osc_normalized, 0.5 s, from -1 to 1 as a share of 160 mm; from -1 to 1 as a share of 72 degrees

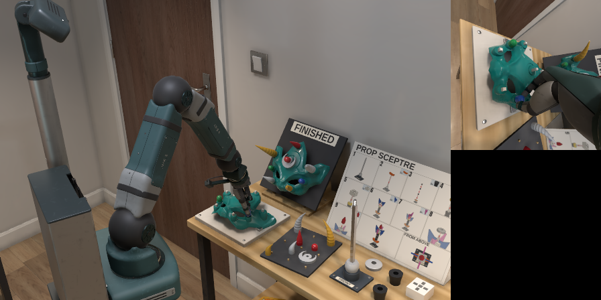R 500 230 865, 10 -31 -94, 57 80 -20, 5, tips 15 33 124, 16 61 125, 7 45 62. Base. Camera -228 -1191 1906, 38 81 -46, 89 -45 -6

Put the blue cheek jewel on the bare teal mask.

[-0.011, 0.004, -0.003, -0.076, -0.151, 0.239, 1.00, 0.000, -0.012, 0.003, -0.001, 0.014, 0.004, 0.000, -0.003, 0.028, 0.000, 0.000, 0.000]
